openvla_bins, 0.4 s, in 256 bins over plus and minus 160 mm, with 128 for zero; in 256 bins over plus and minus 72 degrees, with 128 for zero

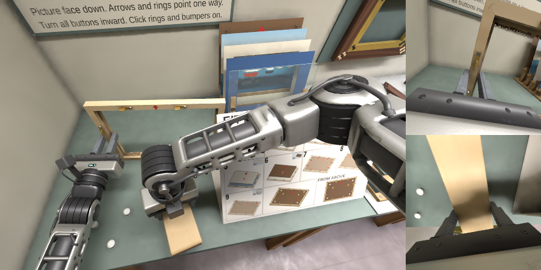R -68 186 462, 0 64 77, 93 -29 23, 71. L -270 6 529, -2 -77 63, 100 -2 1, 21. Base. Head 5 50. Camera 533, 0 -64 -77

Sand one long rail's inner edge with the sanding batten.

127 146 148 128 128 128 142 128 128 128 128 128 128 0 128 128 128 128 128
